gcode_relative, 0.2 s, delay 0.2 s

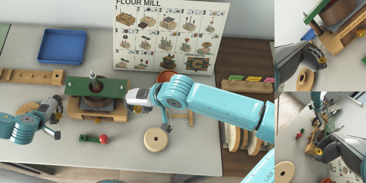R 392 -124 171, 3 -2 -100, 30 95 -1, 22, tips 15 28 124, 24 66 125, 7 66 125. L 394 179 35, 2 -3 -100, -100 1 -2, 22, tips 15 -29 124, 24 -66 125, 6 -66 125. Base. Camera 111 -128 918, 42 1 -91, 6 -100 2

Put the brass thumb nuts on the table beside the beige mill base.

T1 G91 G1 X0.0 Y0.9 Z-22.0 A0.2 B-0.2 C-14.4 S6.9
T2 G91 G1 X0.0 Y-0.1 Z-2.4 A0.0 B0.0 C0.0 S7.3
